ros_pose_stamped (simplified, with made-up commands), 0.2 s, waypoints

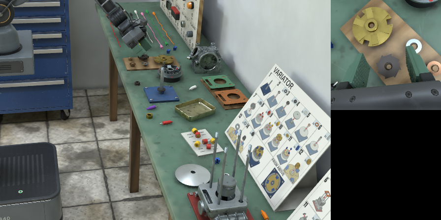R 663 11 58, 59 -42 -69, -57 -82 1, 64. Base. Camera 205 -2001 946, 24 83 -50, 97 -24 6
pose: {position: {x: 0.6629, y: 0.0113, z: 0.0581}, orientation: {x: 0.876, y: -0.275, z: 0.376, w: 0.121}}
gripper: {position: 0.0643}
base: {forward: 0.0000, left: 0.0000, turn_left: 0.000}

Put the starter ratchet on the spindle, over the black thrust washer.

pose: {position: {x: 0.6628, y: 0.0114, z: 0.0461}, orientation: {x: 0.877, y: -0.275, z: 0.376, w: 0.121}}
